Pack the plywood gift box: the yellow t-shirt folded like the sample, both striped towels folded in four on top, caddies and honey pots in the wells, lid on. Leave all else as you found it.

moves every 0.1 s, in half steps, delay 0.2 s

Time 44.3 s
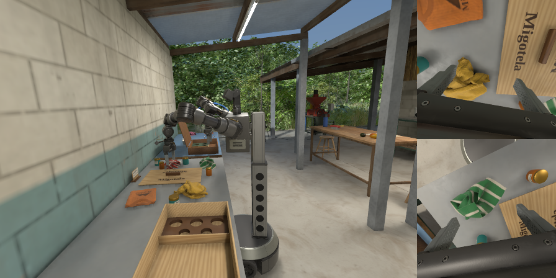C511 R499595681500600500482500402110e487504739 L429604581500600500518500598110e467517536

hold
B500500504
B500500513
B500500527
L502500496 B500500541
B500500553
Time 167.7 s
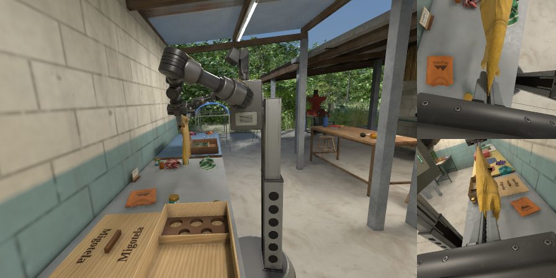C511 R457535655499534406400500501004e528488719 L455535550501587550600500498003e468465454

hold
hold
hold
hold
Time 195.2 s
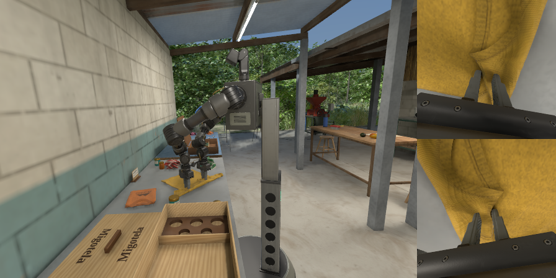C511 R485651608500600500430500572022e498546657 L455651574500600500569500428022e449546524

R500500500500500502492 L500500500500500500492
hold
R502500500500500500500
L500500500500500500504
hold
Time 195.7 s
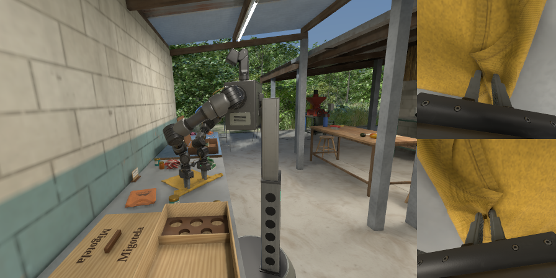C511 R485651608500600500430500572014e498547657 L455651574500600500569500428014e449546524

hold
R500500500500500500495 L502500500500500500493
hold
R500500500500500500495
L500500500
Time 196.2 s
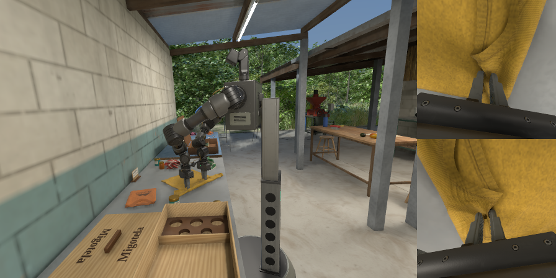C511 R485651608500600500430500572014e498547657 L456651574500600500569500428007e449546524

hold
hold
R500500500500500500495 L500500500500500500495
hold
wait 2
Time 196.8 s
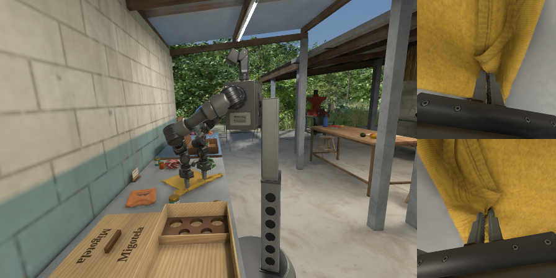C511 R485651608500600500430500572004e498546657 L456651574500600500569500428002e449546524

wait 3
R504490496 L502492496
R509478493 L507482495
R513464489 L511468491
R519458486 L515462487500500502500
R524458480502500502500 L520460484502500504500
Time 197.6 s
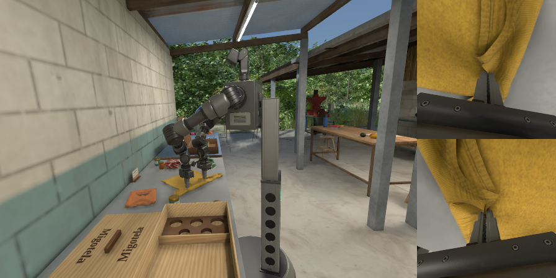C511 R486648607500600500430500572004e497545658 L456649573500600500569500428002e448545522

R528460477505500507500 L526466480505498507500
R533466471509500509500 L530470479509498507500
R537472469511500509500 L531476475511500509500
R535478471511500509500 L528480477509500509500
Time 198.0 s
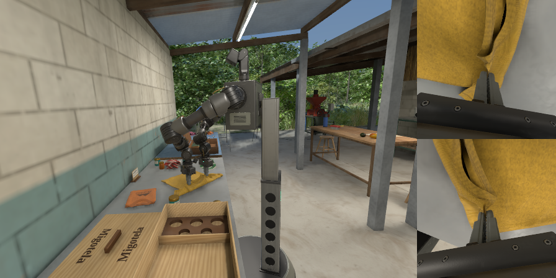C511 R491640604497600502430497572004e495542655 L460641570497600502570504428002e446543516

R528482477509500507500e481488446 L526484480507500509500e496496476
R520486484505500507500e480480454 L519488488506500505500
R513490491504500504500e483478462 L513492491504500504500
L506496497502500502500
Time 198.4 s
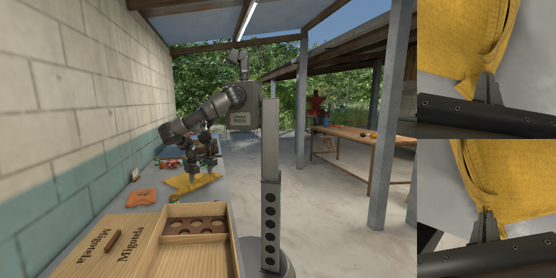C511 R497636598491599508431488571004e492541645 L466638566491599509569512429002e445542510

R502498498502500500500
L500500500
R500500500
hold
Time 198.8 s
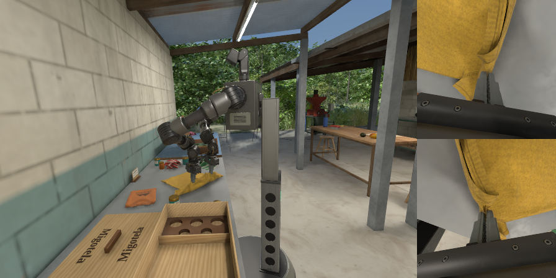C511 R498635597490599510431486571004e490539643 L467637565490599510569514429002e445542510

hold
hold
R509504493 L509504495502500502500
R519508486498500498500 L515508487504500502500
R533516475496500496500 L528514479506500505500
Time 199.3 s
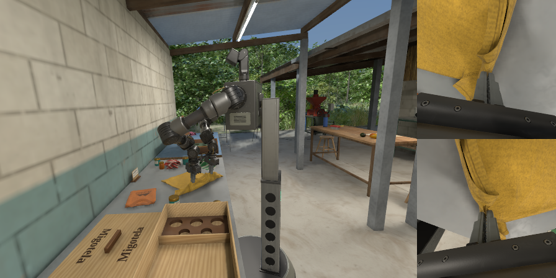C511 R498635597490599510431486571004e491540642 L467637565490599510569514429002e445542509

R539520468495500493500 L533516471506500505500
R541526466495500493500 L537520469506500505500
R541528466495500493500 L535524469508500505500
R537534469494500495500 L535530473507500507500
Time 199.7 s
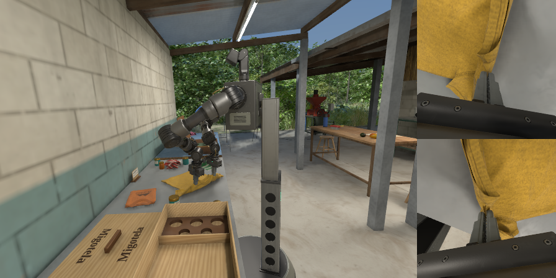C511 R505639592494600507431491571004e493544639 L473640560487598513569519430002e448547503

R535536471494500495500 L531534475505500507500
R528536477 L528532479506500505500
R524530480496500498500 L522528482504500504500
R517524486 L515520487504500502500
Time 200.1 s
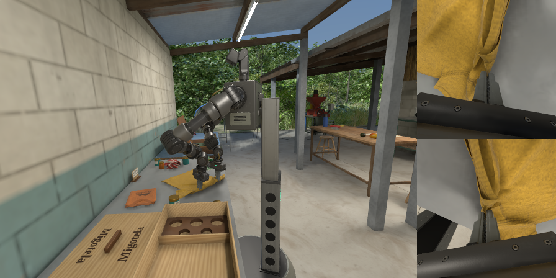C511 R511645587497600504431495572004e495549637 L478646556484597517568523430002e451551497

R513516489e516522500 L511514491
R507508495
L502504498
L500500500500500502500
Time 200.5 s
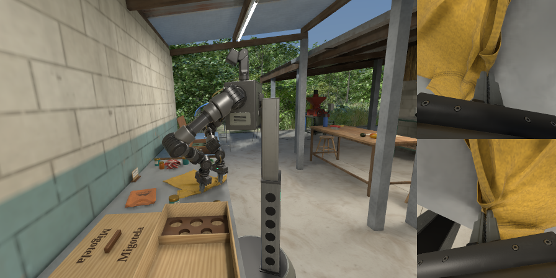C511 R514649584497600503431496572004e498554635 L481649553482597519568526431002e455555492

L500500500
hold
hold
R500500500500500500529 L500500500500500500531
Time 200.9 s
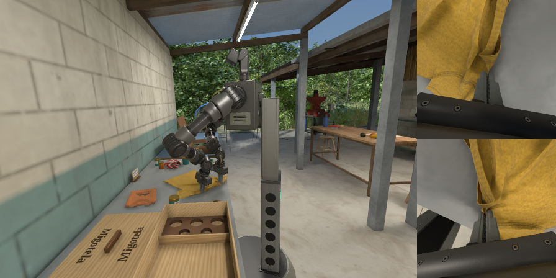C511 R514649584497600503430496572004e499555635 L481649553482597518567526431002e455555492

hold
hold
hold
hold
hold
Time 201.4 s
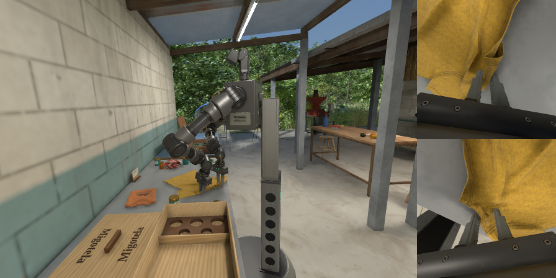C511 R514649584497600503430496572033e499555635 L481650553482597518567526431031e455555492

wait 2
R502504500496500496500 L502504500496500496500
R502508498495500493500 L504506498491500491500
R506512497491500491500 L506508497487500487500e491498535
R509510491489500489500 L511508491485500485500
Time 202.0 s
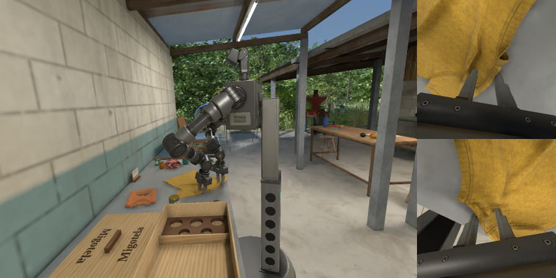C511 R515650584499600501430499572033e499555637 L482650553484597516568523430033e455555494

R513506487487500489500 L516506483487500487500
R515500485487500489500 L518502480491500491500
R519496486489500491500 L518496480494500495500
R517492488491500491500 L518492484496500496500
